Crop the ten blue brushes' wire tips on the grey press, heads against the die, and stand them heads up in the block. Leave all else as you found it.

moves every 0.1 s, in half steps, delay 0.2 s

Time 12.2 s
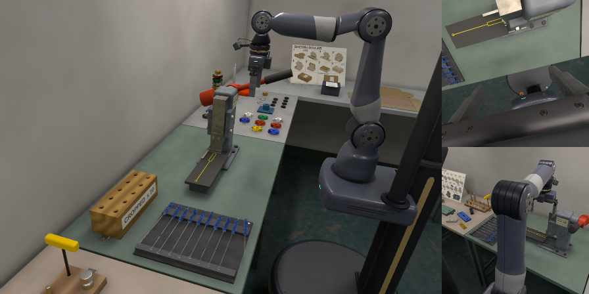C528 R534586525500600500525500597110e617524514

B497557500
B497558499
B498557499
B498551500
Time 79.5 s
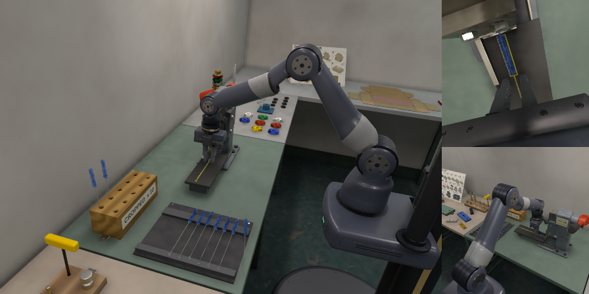C528 R496654513500600501596500473018e564551489

R502498501500500500482
hold
hold
hold
hold
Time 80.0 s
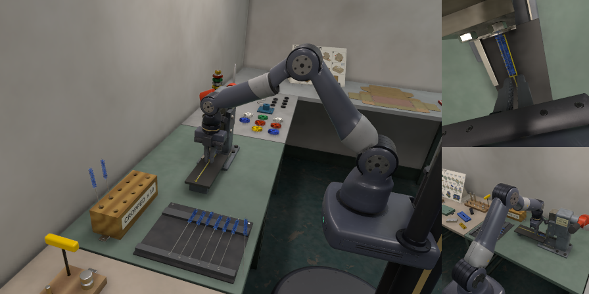C528 R496654513500600501596500473010e564551489

hold
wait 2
R498494486
R491490471
R486482467505496503500
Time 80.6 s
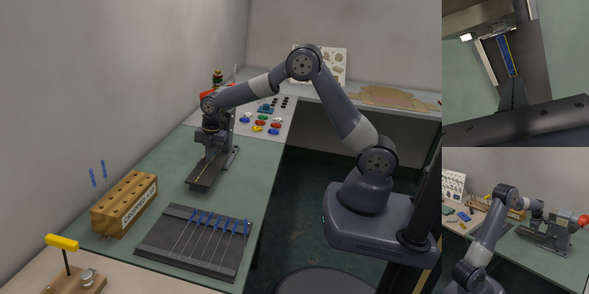C528 R496654513500600501596500473001e564551489

R481476472512492505500
R474464470519488507500
R469456468526484509500
R464452465528480510500
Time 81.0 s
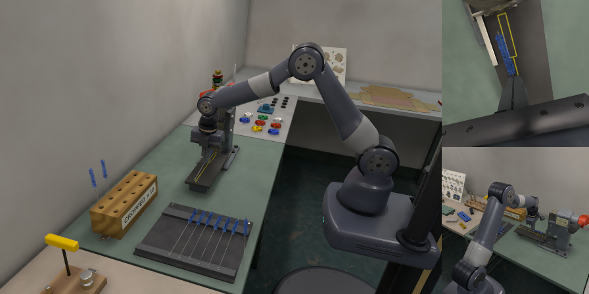C528 R493650506497600507597504477001e564549484

R462452465529480512500
R462450464529482512500
R464452463528482510500
R462458464528480510500
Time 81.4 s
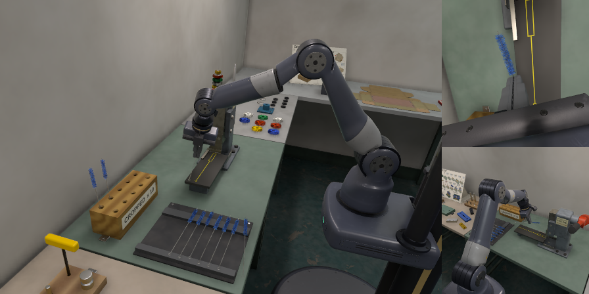C528 R485641499488596524599515491001e566545475

R461462462529480512500
R458466458529482512500
R458472458528482510500
R457478457528480510500
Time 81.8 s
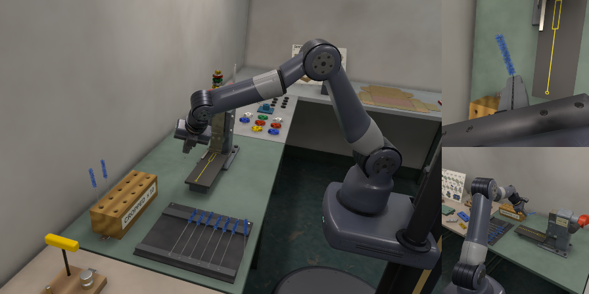C528 R475631489474586544596524512001e567544466

R457480457529480512500
R455480455529482512500
R457478455528482510500
R457480455528480510500
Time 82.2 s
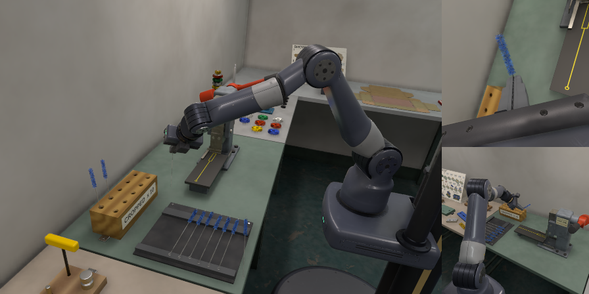C528 R465626479460572557591527531001e564546458

R457478455529480512500
R457478455529482512500
R456478453528482510500
R456478453528480510500
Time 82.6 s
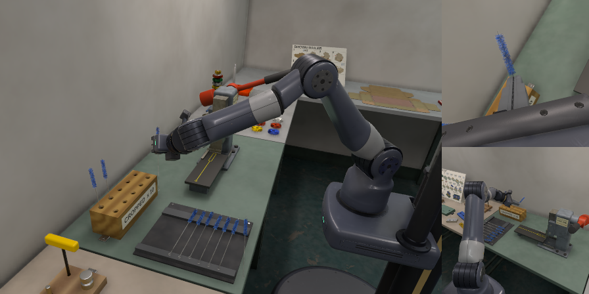C528 R455621468446554564583525550001e561551451

R459478454529480512500
R458478452529480512500
R458478452528480510500
R458480458528480510500
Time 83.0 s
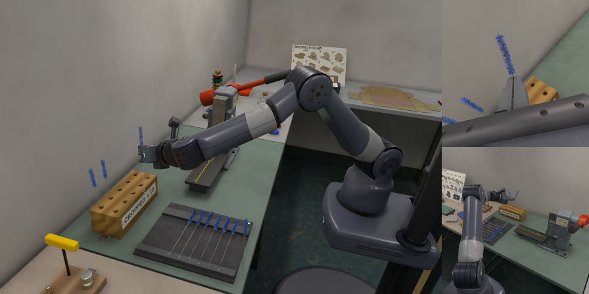C528 R445617458432535565573519566001e557557444

R457484469529482512500
R458492486527482513500
R461498502526482511500
R472500511521486508500
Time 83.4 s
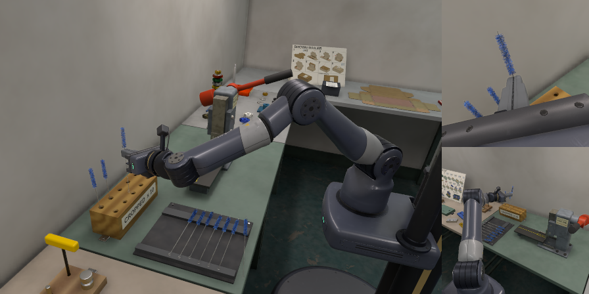C528 R435613449421515560562509578001e553565440

R482500510514490506500
hold
hold
hold
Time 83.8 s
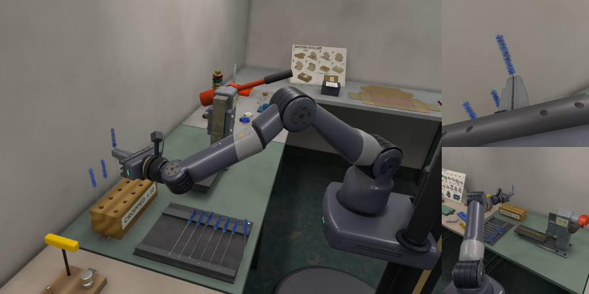C528 R430614450416503554554501584001e549570442

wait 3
R501498504
hold
R503498503
hold
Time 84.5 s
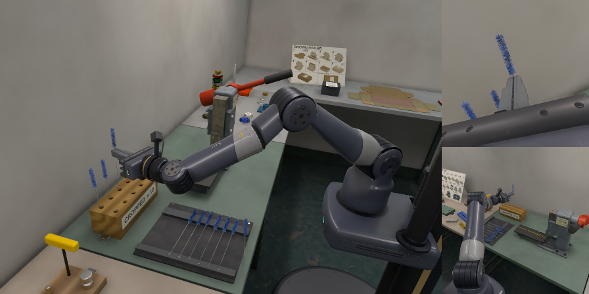C528 R429614450416503554554501584001e549570442

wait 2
R502508501
R502520501500498500500
R502534501
R503546503
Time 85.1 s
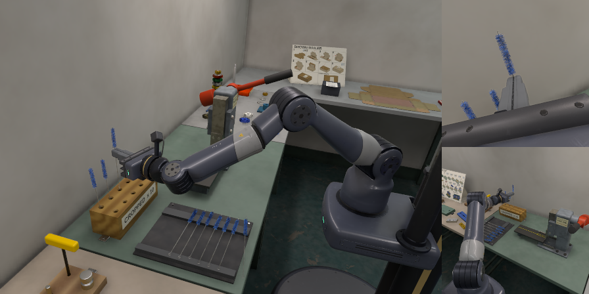C528 R429614450416503554554501584001e548571442

R502556501
R502560501
R502552501
R502538501
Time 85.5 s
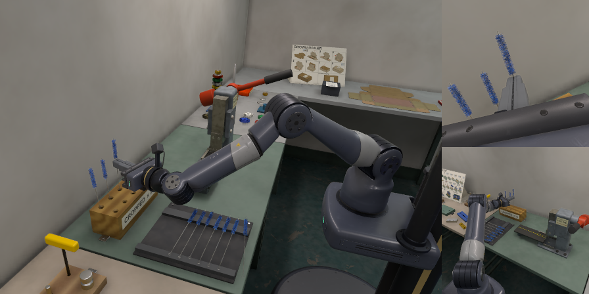C528 R429625451415503553553500585001e546576441

R502520501
hold
hold
hold
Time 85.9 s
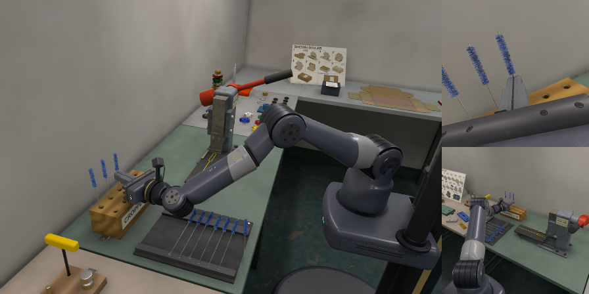C528 R429634450415503553553500585001e544582441

R504498501500500500517
R508496500
R517494493495504497500
R526494488489508497500
R537498485482512495500
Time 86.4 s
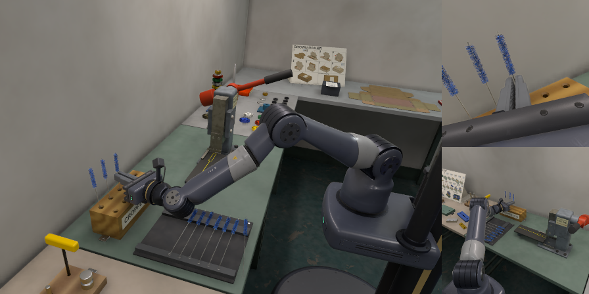C528 R430634450415503553553500585009e544581440

R544504487474516491500
R543506489472520490500
R539512492471520488500
R536512495471520488500
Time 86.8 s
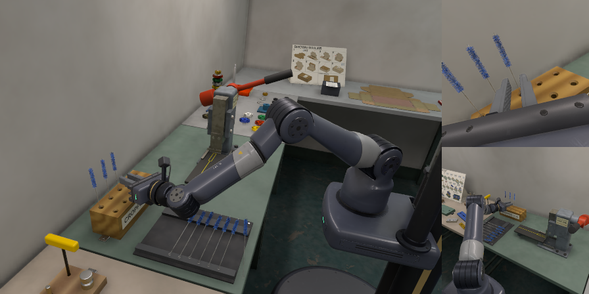C528 R437634447420514559560509579018e547576437

R538512495470520490500
R538512493470520490500
R538512493471518488500
R538510493471518488500
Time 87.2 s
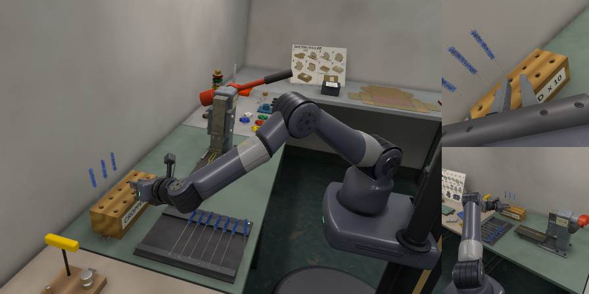C528 R444637446430532564571518568018e551571435

R538512495472520490500
R538512493472520490500
R537512491470520490500
R537512491469520488500
